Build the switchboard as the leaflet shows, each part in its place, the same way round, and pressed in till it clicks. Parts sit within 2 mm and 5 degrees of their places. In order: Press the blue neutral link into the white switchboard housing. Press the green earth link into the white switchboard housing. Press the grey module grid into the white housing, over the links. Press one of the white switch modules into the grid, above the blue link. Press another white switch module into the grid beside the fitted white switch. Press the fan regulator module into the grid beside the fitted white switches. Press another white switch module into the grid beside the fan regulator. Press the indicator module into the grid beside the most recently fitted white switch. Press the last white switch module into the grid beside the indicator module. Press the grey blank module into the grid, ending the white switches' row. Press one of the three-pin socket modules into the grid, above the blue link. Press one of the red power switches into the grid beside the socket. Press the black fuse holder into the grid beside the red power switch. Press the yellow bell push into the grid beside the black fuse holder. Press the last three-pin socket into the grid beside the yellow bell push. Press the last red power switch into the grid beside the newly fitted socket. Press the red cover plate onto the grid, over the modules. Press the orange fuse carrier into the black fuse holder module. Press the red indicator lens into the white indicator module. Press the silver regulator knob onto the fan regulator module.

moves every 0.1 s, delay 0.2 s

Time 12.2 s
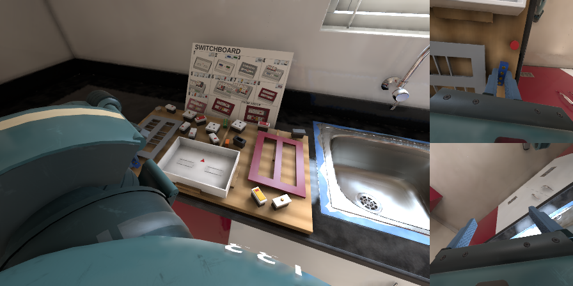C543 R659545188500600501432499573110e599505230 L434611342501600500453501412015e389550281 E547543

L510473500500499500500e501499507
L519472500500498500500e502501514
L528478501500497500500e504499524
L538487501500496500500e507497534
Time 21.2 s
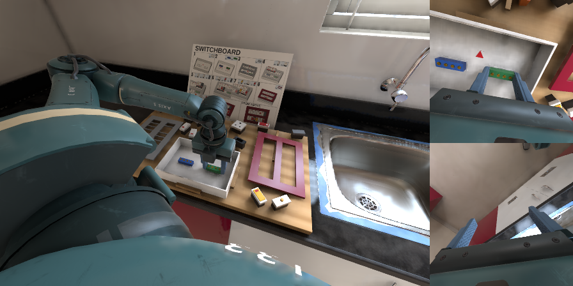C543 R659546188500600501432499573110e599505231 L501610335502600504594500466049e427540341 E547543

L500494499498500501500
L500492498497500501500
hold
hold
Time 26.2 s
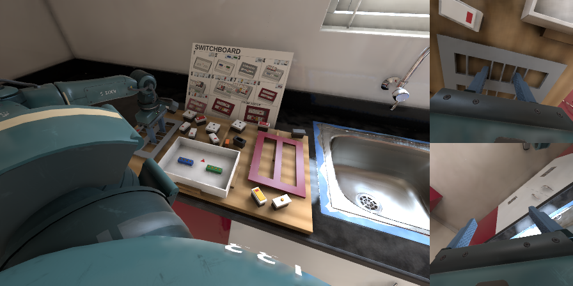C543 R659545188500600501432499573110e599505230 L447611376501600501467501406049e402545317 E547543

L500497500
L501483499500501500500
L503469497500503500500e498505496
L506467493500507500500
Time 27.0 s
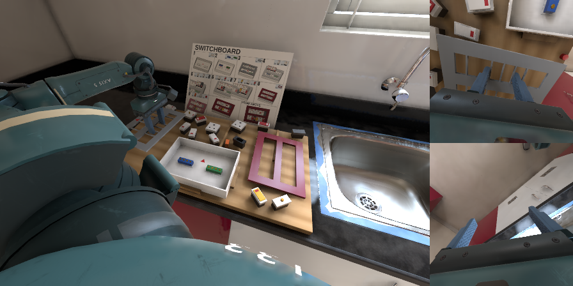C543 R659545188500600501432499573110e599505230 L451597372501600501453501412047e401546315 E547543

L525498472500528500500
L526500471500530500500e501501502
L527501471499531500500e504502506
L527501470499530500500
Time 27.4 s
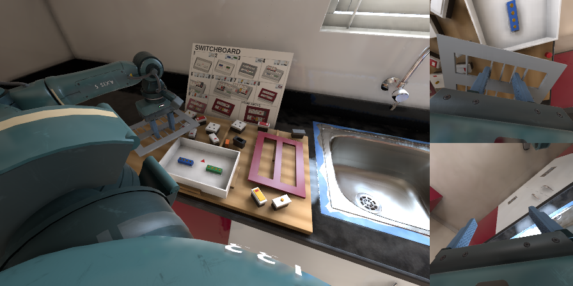C543 R659545188500600501432500573110e599505230 L461595361501600500423501437047e400545315 E547543

L527501471500529500500
L527501471500530500500
L527500471500530500500
L527500471500530500500
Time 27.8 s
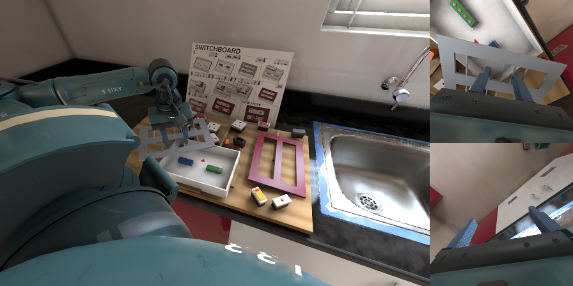C543 R659545188500600501432500573110e599505230 L473595347500600500402500479047e402544318 E547543

L525501472499529500500
L520506477499523500500
L514511484500516499500
L507508492500508499500
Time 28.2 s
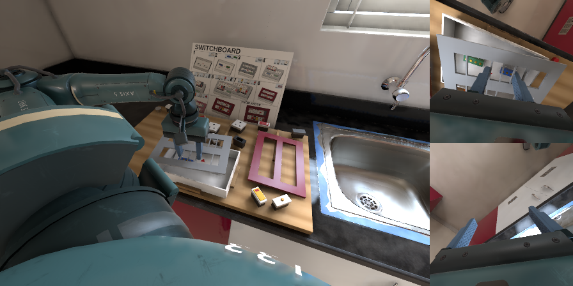C543 R659545188500600501432500573110e599505230 L484596335500600500403500524047e408542326 E547543

L502502497
hold
hold
hold
hold
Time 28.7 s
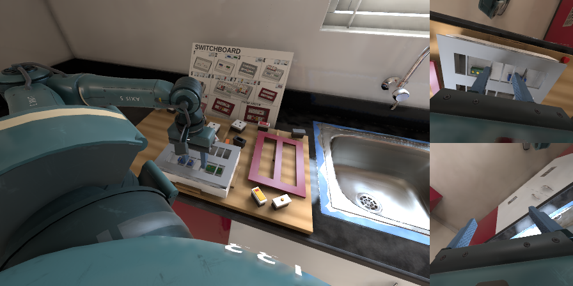C543 R659545188500600501432499573110e599505230 L487599331501600499406501534047e411541329 E547543

L500504500
L500508500
L500510500
L500510500
L500511500
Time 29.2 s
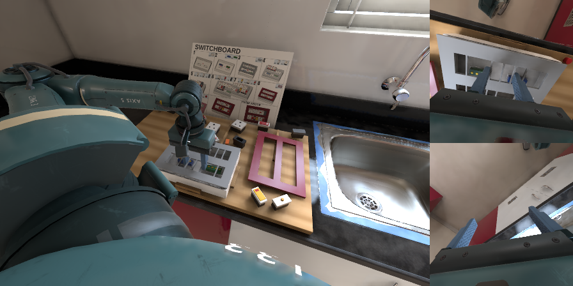C543 R659545188500600501432499573110e599505230 L487601331501600499406501534047e411541329 E547543

L500511500
L500511500
hold
hold
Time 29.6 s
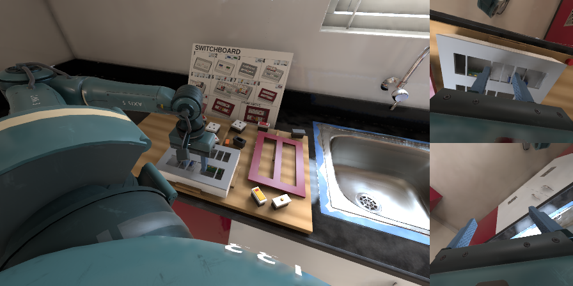C543 R659545188500600501432499573110e599505231 L487603332500600500406500533047e412541330 E547543

L500505500
L500501500500500500510
L500500500500500500508
L500500500
hold
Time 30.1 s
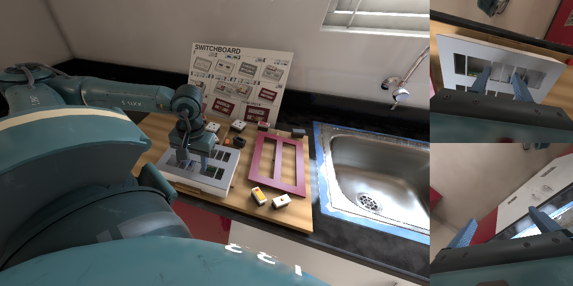C543 R659545188500600501432499573110e599505230 L487603331500600500406500533051e412541329 E547543

L500497500
L500484501500499500500
L500471503500497500500
L499470507500492500500
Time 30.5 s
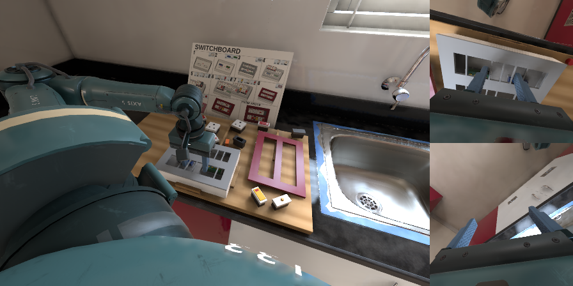C543 R659544188500600501432500573110e599505230 L487602331500600500406500533055e412541329 E547543

L498476512500486500500
L497485518500479500500
L497493524500473500500
L496501529499467500500
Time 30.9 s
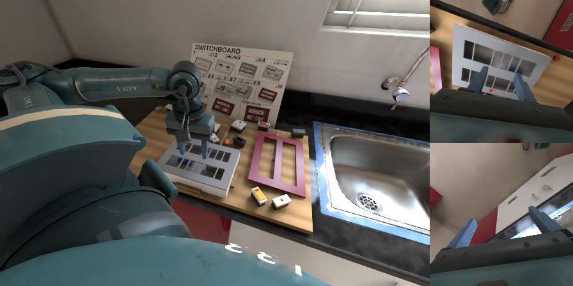C543 R659545188500600501432499573110e599505230 L487590334501600500402501522055e411540328 E547543

L495506532500462500500
L495509534500460500500
L495509535500460500500
L495509536501459500500
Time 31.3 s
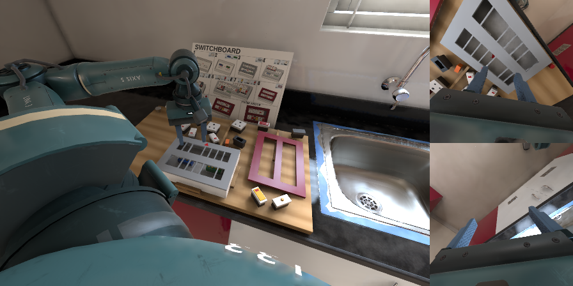C543 R659545188500600501432499573110e599505230 L485590347501600499404500472055e411540329 E547543

L495509536501459500500
L495509535500460500500
L495510533500461500500
L496513526501469500500
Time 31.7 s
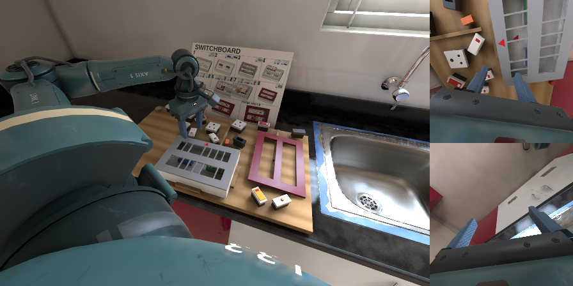C543 R659545188500600501432499573110e599505230 L483594363501600499439500421055e414539331 E547543

L498514518501479500500
L498510509501489500500
hold
L500500500
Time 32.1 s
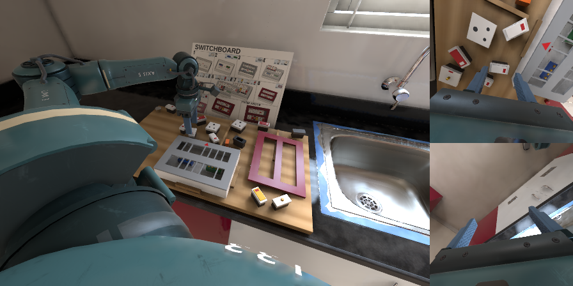C543 R659545188500600501432499573110e599505230 L481599374501600499482499402055e417539334 E547543

hold
L501502500
L500510500
L500518499
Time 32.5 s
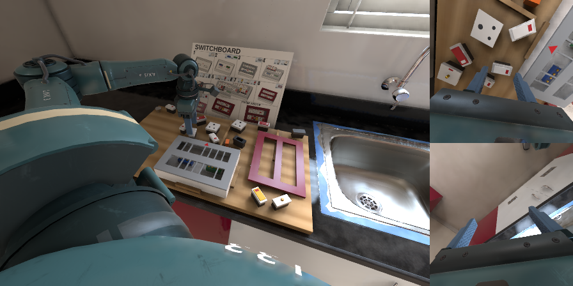C543 R659545188500600501432499573110e599505230 L481600375501600500485500401055e417539334 E547543

L500514499
L500505500500500500478
L500501500
hold
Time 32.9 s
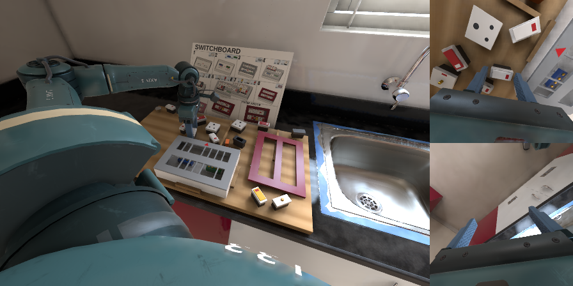C543 R659545188500600501432499573110e599505230 L481606375501600500485500401055e418540334 E547543

hold
L500498500
L500485499500497500500
L500472498500492500500
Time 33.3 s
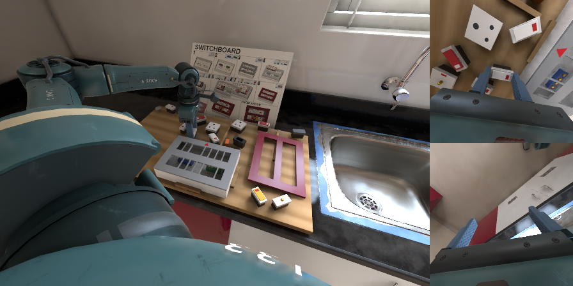C543 R659545188500600501432499573110e599505230 L481606375501600500485500401044e418540334 E547543

L499472496500486500500
L498478495500480500500
L497485493499472500500
L497491491499465500500
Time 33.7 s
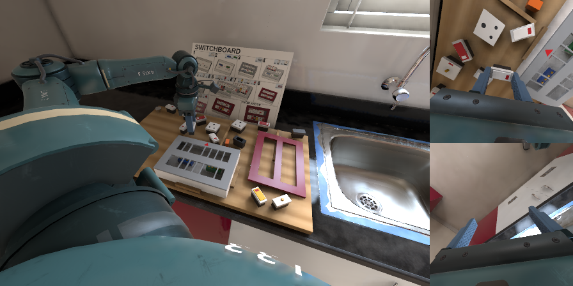C543 R659545188500600501432499573110e599505230 L481597374501600500497500400044e416539333 E547543

L497495490500461500500
L497498489500459500500
L496499489500458500500
L497498489500457500500
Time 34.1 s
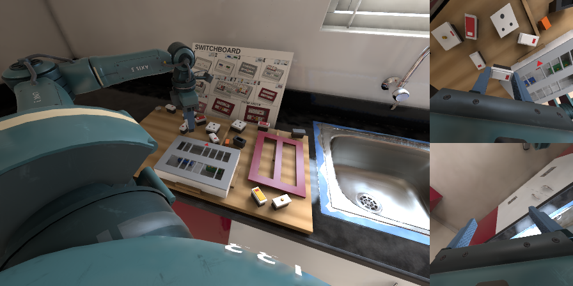C543 R659545188500600501432499573110e599505230 L480592370501600500546499411044e414539331 E547543

L497498489499457500500
L497498489499458500500
L496498489500458501500e495502495
L496498489500458501500e494503495
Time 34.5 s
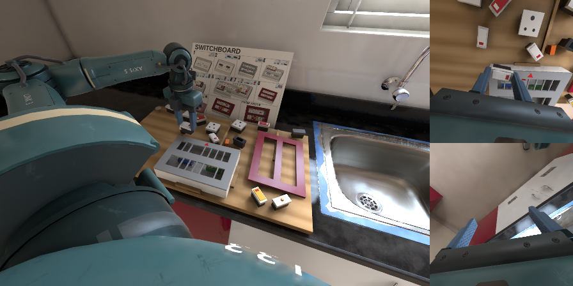C543 R659545188500600501432499573110e599505230 L478591365502600500590498457044e411539329 E547543

Re500501500 L497498489500458500500e494503494
L497498489500458500500
L496498489500457500500
L497498489499457500500
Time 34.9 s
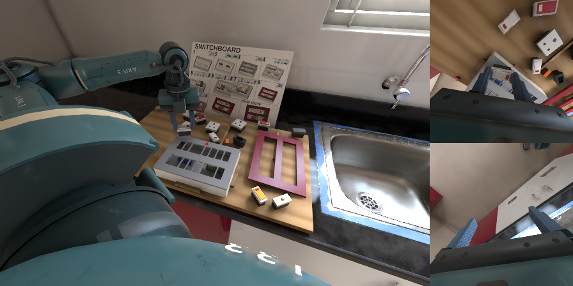C543 R659544188500600501432500573110e599504230 L476589360501600500598499520044e409539326 E547543

L497498489499458500500
L496499489500460500500
Re500500501 L497504492500467500500e496503494
L498509495500477500500
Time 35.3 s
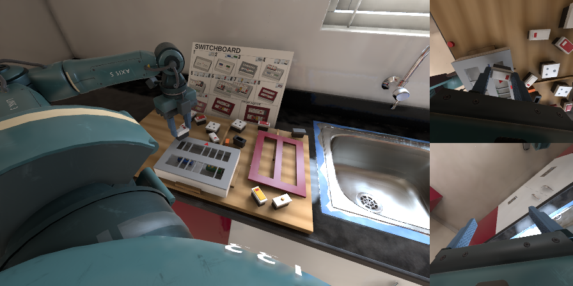C543 R659544188500600501432499573110e599505230 L475589355501600499566500575044e406539323 E547543

L500507497500488500500
hold
hold
hold
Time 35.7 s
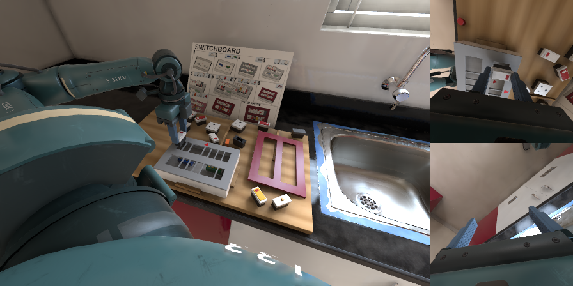C543 R659544188500600501432499573110e599505230 L474592353501600500534500594044e405540321 E547543

hold
L499505500
L499511500
L499513500
L500513500
